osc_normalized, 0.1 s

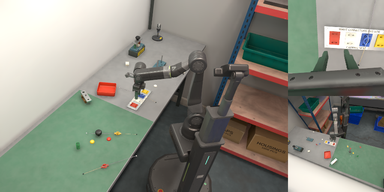R 257 376 107, 1 0 -100, 86 -51 1, 40. Base. Camera -987 702 1228, 72 -22 -66, -22 -97 8

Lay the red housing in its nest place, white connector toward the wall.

[-0.126, 0.079, 0.001, 0.001, -0.001, 0.053, 0.27, 0.000, 0.000, 0.000]
